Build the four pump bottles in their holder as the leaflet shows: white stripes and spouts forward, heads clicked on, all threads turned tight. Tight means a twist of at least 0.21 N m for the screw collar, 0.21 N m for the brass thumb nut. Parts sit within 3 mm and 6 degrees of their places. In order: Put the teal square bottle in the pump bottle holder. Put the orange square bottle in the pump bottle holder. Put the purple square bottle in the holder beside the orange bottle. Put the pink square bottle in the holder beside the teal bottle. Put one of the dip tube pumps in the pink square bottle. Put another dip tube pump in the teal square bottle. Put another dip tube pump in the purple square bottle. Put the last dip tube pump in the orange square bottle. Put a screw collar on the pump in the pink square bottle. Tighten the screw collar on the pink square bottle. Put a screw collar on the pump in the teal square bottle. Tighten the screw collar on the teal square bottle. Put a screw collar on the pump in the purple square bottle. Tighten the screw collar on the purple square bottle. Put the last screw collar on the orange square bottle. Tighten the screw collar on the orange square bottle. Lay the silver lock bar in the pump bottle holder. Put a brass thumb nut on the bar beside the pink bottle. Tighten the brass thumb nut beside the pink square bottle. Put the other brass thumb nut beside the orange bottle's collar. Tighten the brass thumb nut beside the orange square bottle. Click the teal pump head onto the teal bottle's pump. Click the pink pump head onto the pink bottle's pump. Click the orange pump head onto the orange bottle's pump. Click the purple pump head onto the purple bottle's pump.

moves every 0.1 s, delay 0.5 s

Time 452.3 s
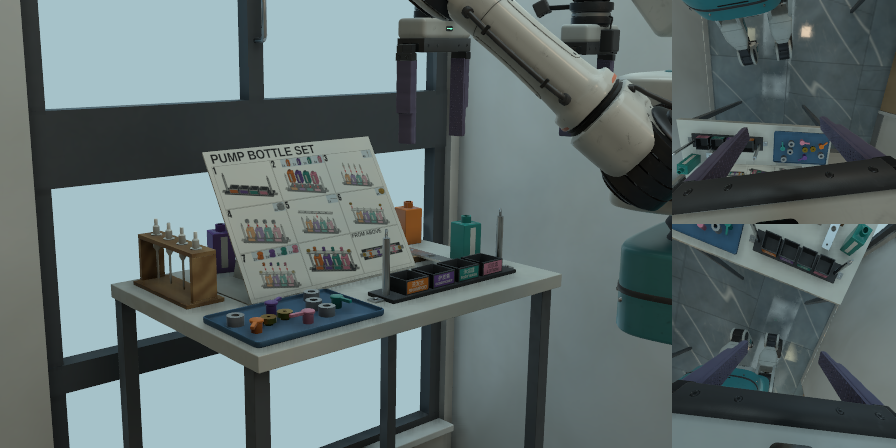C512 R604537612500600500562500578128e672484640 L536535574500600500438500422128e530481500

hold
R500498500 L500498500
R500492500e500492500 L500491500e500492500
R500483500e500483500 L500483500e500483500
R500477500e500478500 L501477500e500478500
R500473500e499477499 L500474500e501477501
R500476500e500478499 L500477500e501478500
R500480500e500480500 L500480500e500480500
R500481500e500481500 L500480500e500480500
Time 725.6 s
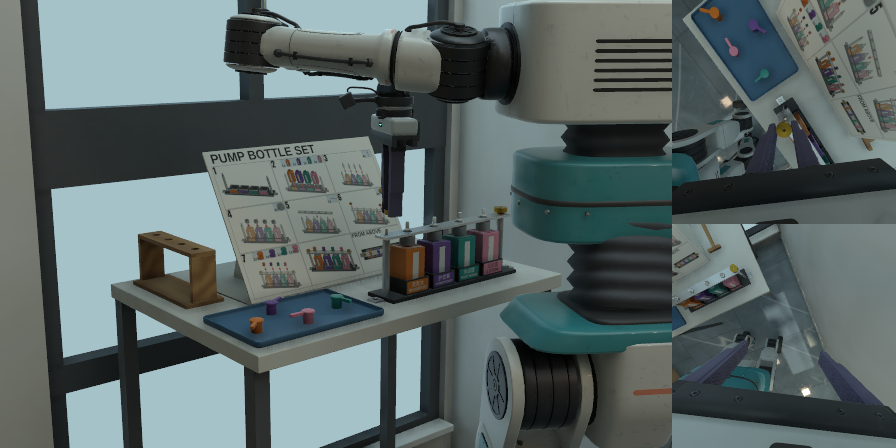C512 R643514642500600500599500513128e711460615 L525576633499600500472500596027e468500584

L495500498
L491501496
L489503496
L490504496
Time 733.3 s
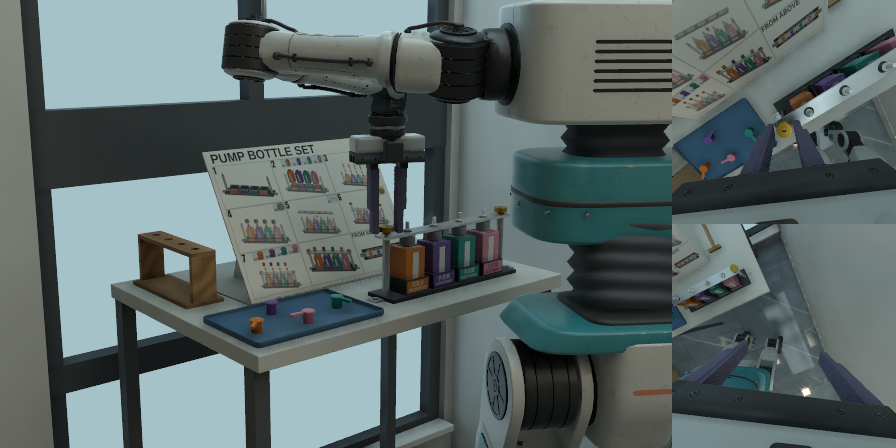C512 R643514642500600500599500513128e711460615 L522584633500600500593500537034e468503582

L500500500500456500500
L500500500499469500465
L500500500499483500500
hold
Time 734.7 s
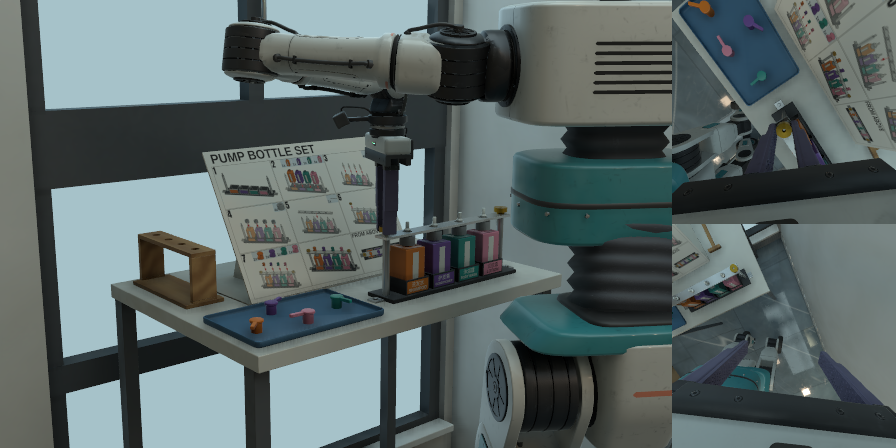C512 R643514642500600500599500513128e711460615 L522584632500600500474500597027e468503582

L500500500500557500500e499498499
L500500500500557500500
L500500500500556500500
L500500500500556499500
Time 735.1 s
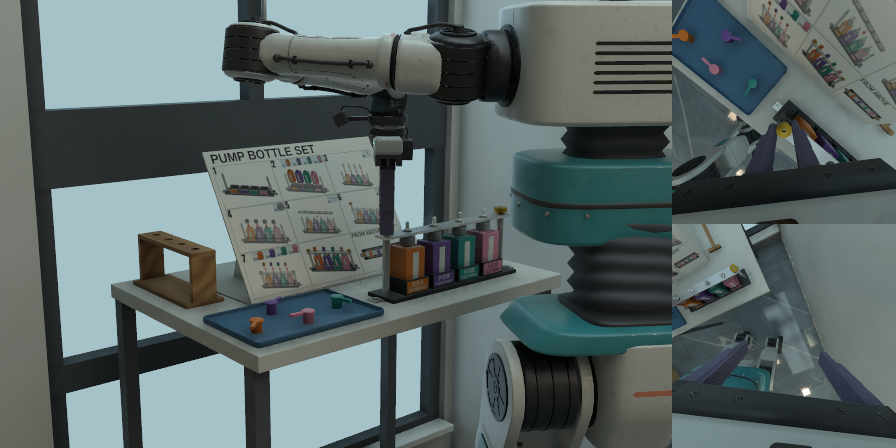C512 R643514642500600500599500513128e711460615 L522584632500600500510500599027e468503582

L500500500500557500500e499498498
L500500500500557500500
L500500500500556500500
L500500500500556500500
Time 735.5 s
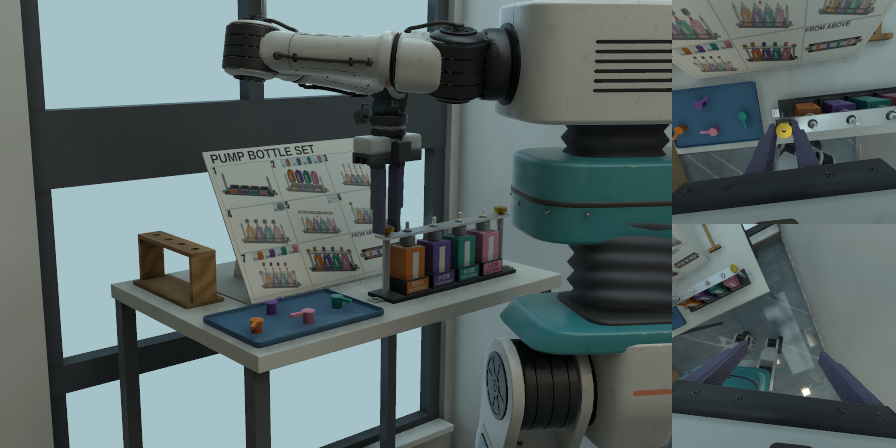C512 R643514642500600500599500513128e711460615 L522584633499600500582500558027e468503583

L500500500499557500500e499497500
L500500500499557500500
L500500500500556500500
L500500500500556500500
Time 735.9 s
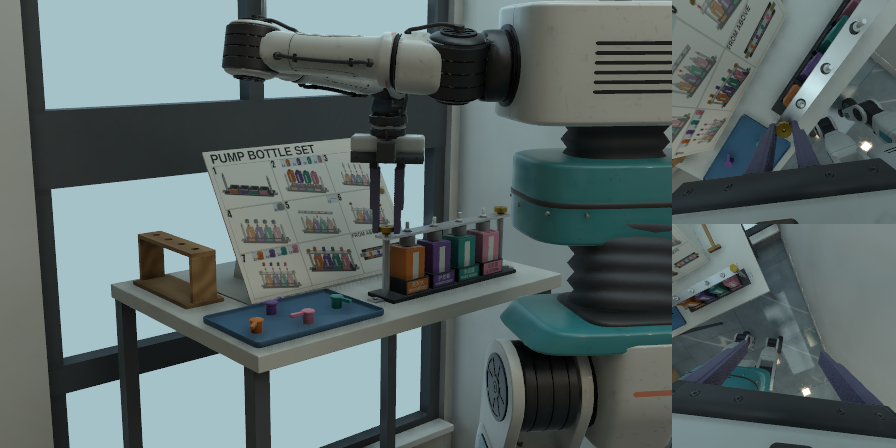C512 R643514642500600500599500513128e711460615 L522584633500600500597500476027e468503583

L500500500499557500500e500497501
L500500500499557500500
L500500500500556500500
L500500500500556500500
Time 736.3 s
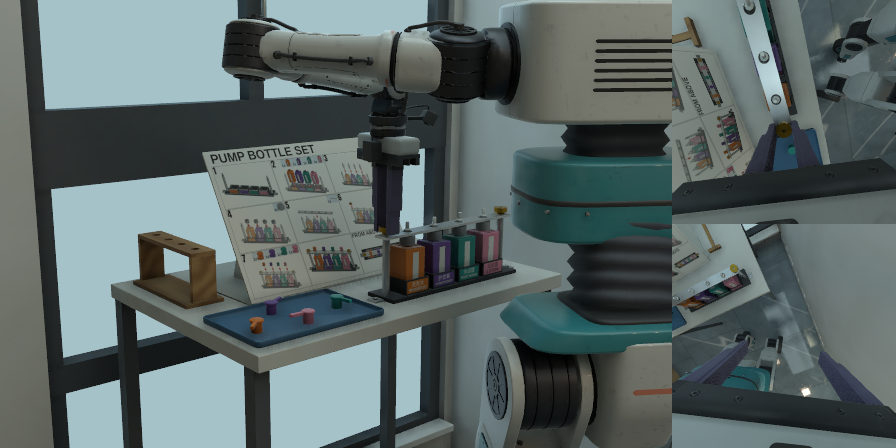C512 R643514642500600500599500513128e711460615 L522584633500600500545500411027e468502583

L500500500499557500500e500497501
L500500500500557500500
L500500500500556500500
L500500500500556501500
